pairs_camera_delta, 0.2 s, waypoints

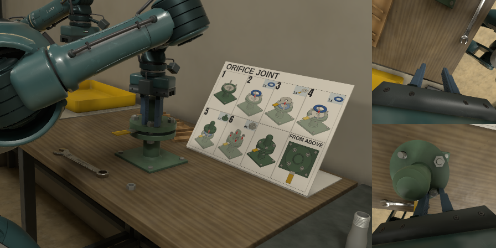R -91 -8 1031, -6 96 27, 91 16 -37, 27. L -322 -175 1202, -7 96 28, -61 18 -77, 40. Base. Camera 412, 8 -96 -28

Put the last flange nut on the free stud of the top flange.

R: position x=+0 y=+0 z=+0 rotation rx=+0.0 ry=+0.4 rz=+0.0 grip=+7 | L: grip=+1 | base forward=+0 left=+0 turn_left=+0.0
